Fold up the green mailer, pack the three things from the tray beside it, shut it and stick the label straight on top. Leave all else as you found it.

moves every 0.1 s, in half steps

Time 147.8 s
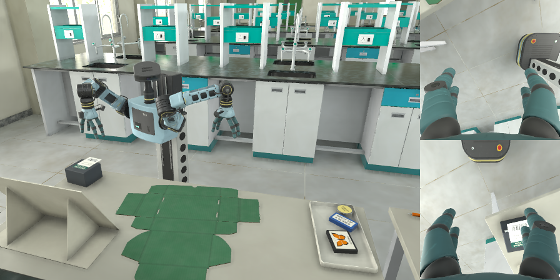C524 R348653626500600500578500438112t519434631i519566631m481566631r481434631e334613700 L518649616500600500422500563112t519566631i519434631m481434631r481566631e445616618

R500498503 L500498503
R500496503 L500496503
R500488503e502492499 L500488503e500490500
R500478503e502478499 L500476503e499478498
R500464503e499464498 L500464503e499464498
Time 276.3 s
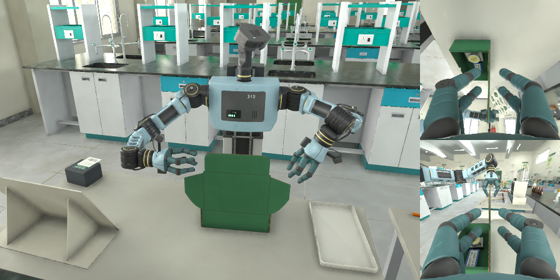C524 R483627492599502487487499401028t519478631i519522631m481522631r481478631e429631577 L569632479450586508485501401030t518523631i519477631m481477631r481523631e632606539

R503496500
hold
hold
hold
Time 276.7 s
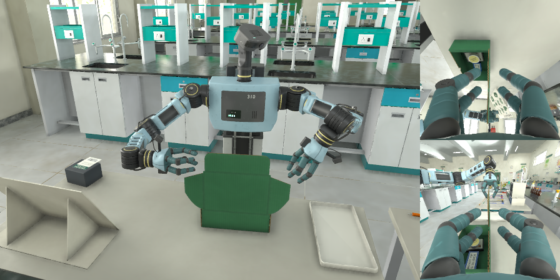C524 R483626492599500485485500401028t519478631i519522631m481522631r481478631e429632577 L569632479451587508485500401030t518523631i519477631m481477631r481523631e632607539

R538500498t500505500i500495500m500495500r500504500e518516490
R571500494e528524484
R590500491t500505500i500495500m500495500r500504500
R581498490t500505500i500495500m500495500r500504500
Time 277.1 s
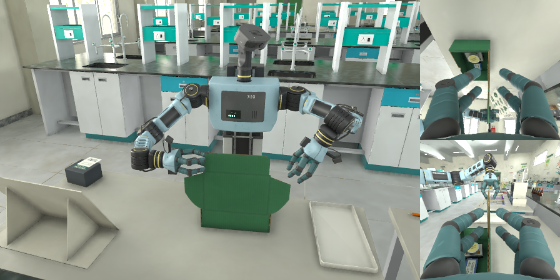C524 R494626490599500485485500401019t519483631i519517631m481517631r481482631e432635575 L569632479451587508485500401030t518523631i519477631m481477631r481523631e632607539

R561498494t500505500i500495500m500495500r500504500 L501498502
R538498498t500505500i500495500m500495500r500504500
R518498500t500505500i500495500m500495500r500504500
R507498502t500505500i500495500m500495500r500504500
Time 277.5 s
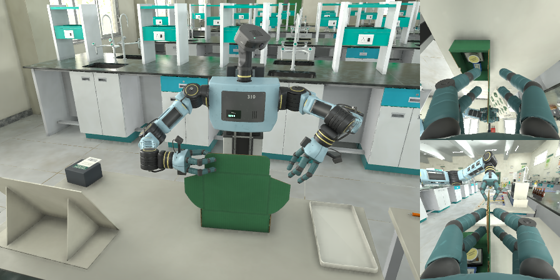C524 R500626489599500485485500401007t519489631i519512631m481512631r481486631e435636573 L569631479451587508485500401030t518523631i519477631m481477631r481523631e632607539

Rt500505500i500495500m500495500r500504500
Rt500506500i500495500m500495500r500504500
Rt500505500i500495500m500495500r500504500
Rt500500499i500499500m500499500r500504501
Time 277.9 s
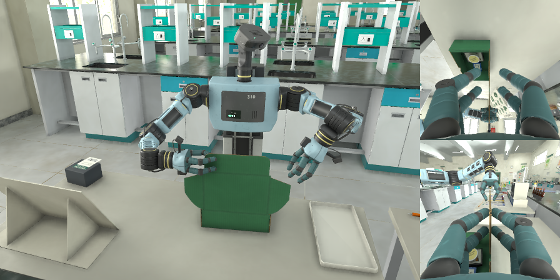C524 R500626489599500485485500401000t519493632i519509632m481508632r481490631e435636573 L569631479451587508485500401030t518523631i519477631m481477631r481523631e632607539

Rt500500499r500504500
Rt500513494i500483491m500483491r500514493
R502500511493500501500t500523488i500468480m500469480r500527482
R504500526477500504500t500529481i500460467m500460468r500536470
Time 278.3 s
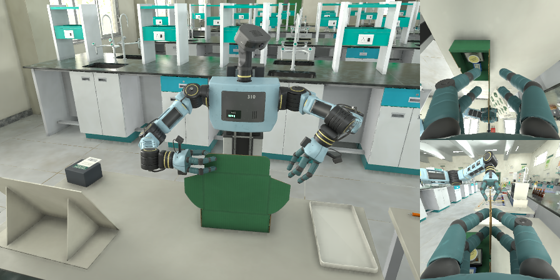C524 R500626490599500485485497401000t519495631i519507631m481507631r481494630e435636573 L569631479451587508485500401030t518523631i519477631m481477631r481523631e632607539

R504502541464500505500i500460468r500535472
R505504549456500507500t500527482m500462469
R506506550453500507500
R506508550453500507500
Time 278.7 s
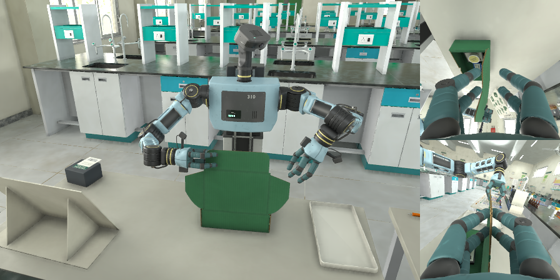C524 R502627497599500484485473405000t519495630i519507631m481506631r481494630e432639579 L569631479451587508485500401030t518523631i519477631m481477631r481523631e632607539

R505510546453498507500
R504510541453498507500e491512529
R504510531453498507500
R503510524453500507500
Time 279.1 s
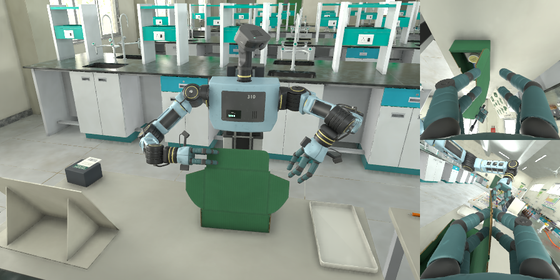C524 R502629504599500485487448416000t519495630i519508631m481505631r481493630e431642585 L569631479451587508485500401030t518523631i519477631m481477631r481523631e632607539

R503510519453500507500
R502512514451500508500
R501512513451498508500
R502514511451498508500t500526483m500464470r500536471
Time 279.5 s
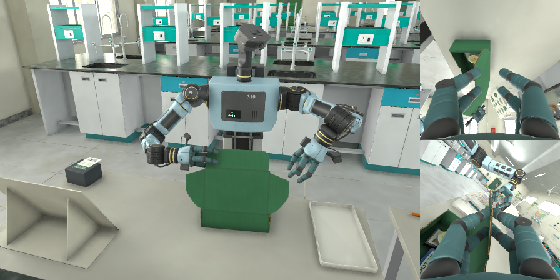C524 R503630506599500485490426433000t519495630i519508631m481505630r481493630e432644588 L569631479451587508485500401030t518523631i519477631m481477631r481523631e632607538

R501514510451500508500
R501516510453500507500
R501516507453500507500
R501516507453500507500e510510505
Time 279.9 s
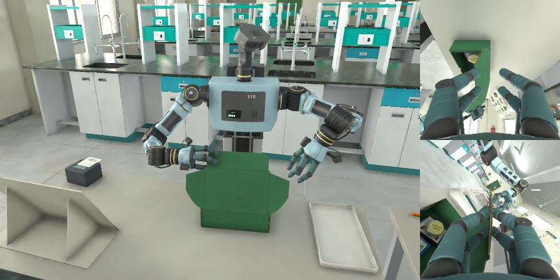C524 R503632508599499485493410456000t519495630i519507631m481505631r481493630e433647590 L569631479451587508485500401030t518523631i519477631m481477631r481523631e632607538

R500518506451500508500
R500518506451500508500
R501518504453500507500
R500518503454500508500
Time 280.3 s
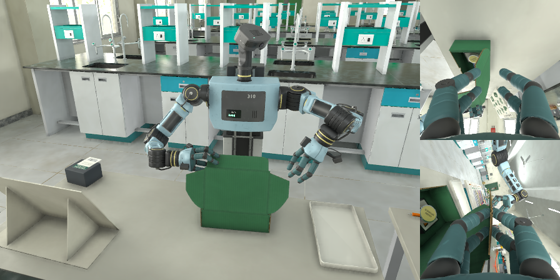C524 R503635509599499485497402483000t519495630i519507631m481505631r481493630e435649591 L569631479451587508485500401030t518523631i519477631m481477631r481523631e632606538

R498520501454500508500
R500520500454500508500
R500520500453500507500
R499520498453500507500
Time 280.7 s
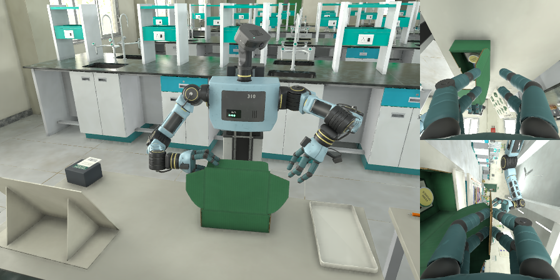C524 R503638509599499485501401511000t519495630i519507631m481506631r481493630e438652591 L569631479451587508485500401030t518523631i519477631m481477631r481523631e632606538

R500520497454500508500
R499520496454502508500
R499516496463500506500e507506496
R500512497477500504500
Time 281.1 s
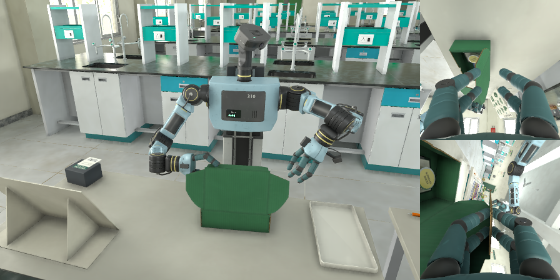C524 R503640508599499486505406535000t519495630i519507631m481506631r481493630e440654591 L569631479451587508485500401030t518523631i519477631m481477631r481523631e632606538

Ri500460467
Rt499525483
R500504500
hold
R500502500506502500500t500520488i500468477m500470479r500528480
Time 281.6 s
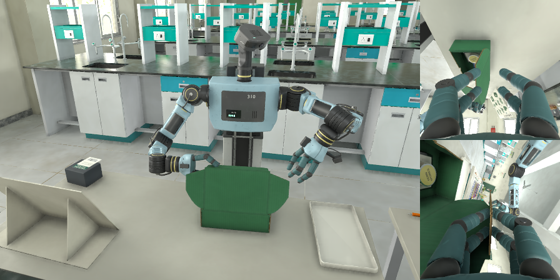C524 R503640508599500486505408538000t518495630i519507631m481506631r481493630e440654591 L569631479451587508485500401030t518523631i519477631m481477631r481523631e632607538

R499498496517502498500t500507497i500488495m500489495r500511495
R498492494531500496500t500499500i500501500m500501500r500499500
R498486491543500494500t500497500i500503500m500503500r500497500
R499484490547500493500t500495500i500504500m500504500r500495500
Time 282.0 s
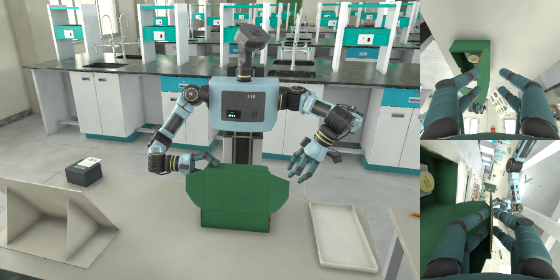C524 R503639507599500485503402521002t518493631i519511632m481510632r481492630e439653590 L569631479451587508485500401030t518523631i519477631m481477631r481523631e632607538

R499482490547500493500t500483500i500514499m500515499r500482500
R501482489549500495500i500515498m500517498r500486500
R499480487550500494500i500514498m500514499r500489501
R499480487549500492500i500508498m500505500
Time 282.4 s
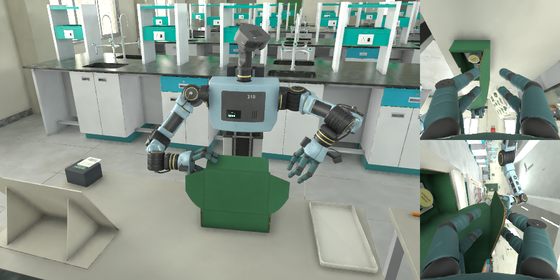C524 R503636505599500485499400493034t518477631i519527631m481525630r481478631e438650588 L569631479451587508485500401030t518523631i519477631m481477631r481523631e632607539

R498480486547500493500
R498482486547500493500i500500499m500498500
R497482484546500495500i500498499m500498500e492478478
R496482483547502493500i500496500e493478480
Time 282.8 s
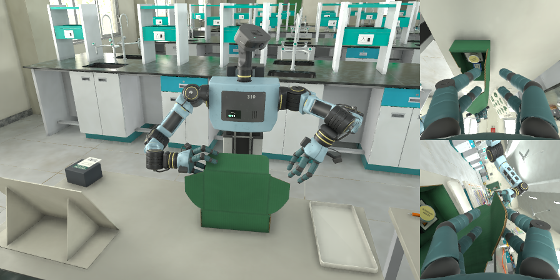C524 R502633502599500486495406466036t518477631i519529630m481524631r481477631e437648585 L569631479451587508485500401030t518523631i519477631m481477631r481523631e632607539

R497482481546502495500i500495501e494478478
R497484481546500492500i500495501e497482479
R497486481546500492500e500482476
R491486481543500494500i500498501
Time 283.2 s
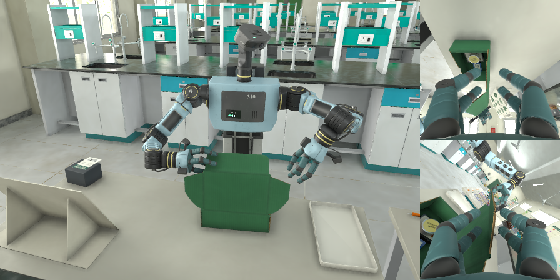C524 R502630498599500485491419442031t518477631i519524631m481523631r481477631e436644581 L569631479451587508485500401030t518523631i519477631m481477631r481523631e632607539

R467490492531500496500
R437494504
R410498512
R400498516497500500500
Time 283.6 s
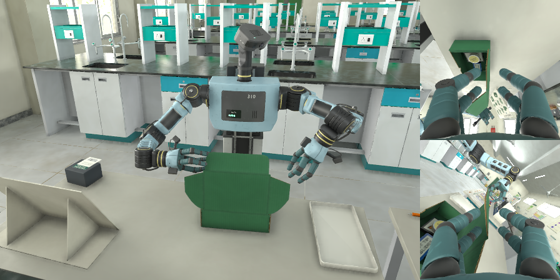C524 R491630498599500485490426434031t518477631i519523631m481523631r481477631e433642582 L569631479451587508485500401030t518523631i519477631m481477631r481523631e632606539

R423498512486492505500
R451496505474484510500
R479496500465478515500
R490496498462476517500
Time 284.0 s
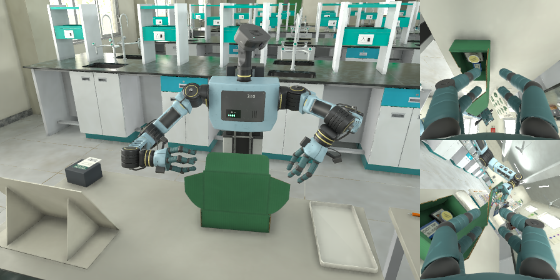C524 R482629499600504493500417445031t518477631i519523631m481523631r481477631e432639579 L569631479451587508485500401030t518523631i519477631m481477631r481523631e632606539

R493496498462476517500
R494496500461476516500
R494496500461476516500
R493496498461478516500
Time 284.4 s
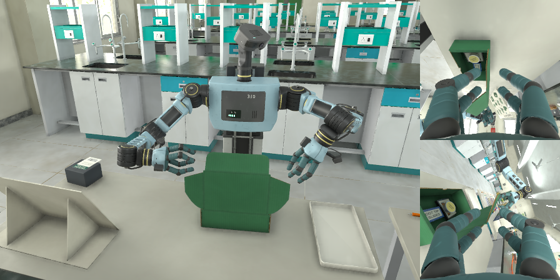C524 R481629499599513505515407466031t518477631i519523631m481523631r481477631e435634572 L569631479451587508485500401030t518523631i519477631m481477631r481523631e632606539

R493496498462478517500
R493498498462478517500
R495498497460476519500
R495498497459476517500
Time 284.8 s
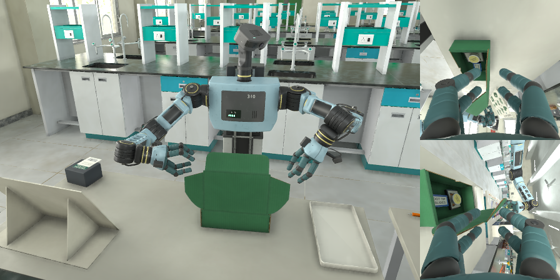C524 R480629498596526514527404491031t518477631i519523631m481523631r481477631e438629566 L569631479451587508485500401030t518523631i519477631m481477631r481523631e632606539

R496498498461476516500
R496498498461476516500
R496498498462476517500
R495500497462478517500
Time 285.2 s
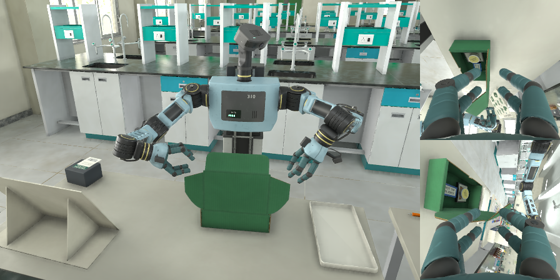C524 R479630497590538520536408517031t518477631i519523631m481523631r481477631e440624561 L569631479451587508485500401030t518523631i519477631m481477631r481523631e632606539

R494498500462478517500
R494498500462478517500e498466489
R494498500459476517500
R493500498461476516500
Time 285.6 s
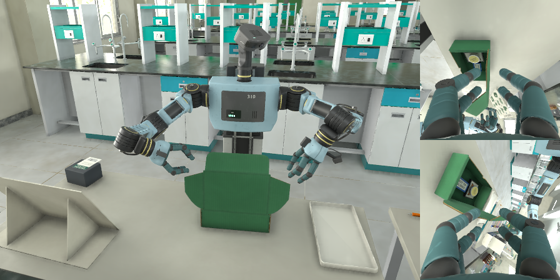C524 R477630496583552521540419542031t518477631i519523631m481523631r481477631e440619559 L569631479451587508485500401030t518523631i519477631m481477631r481523631e632606539

R496500498461476516500e498474494
R496498498462476517500
R496498498462476517500e490474504
R494498500461478516500
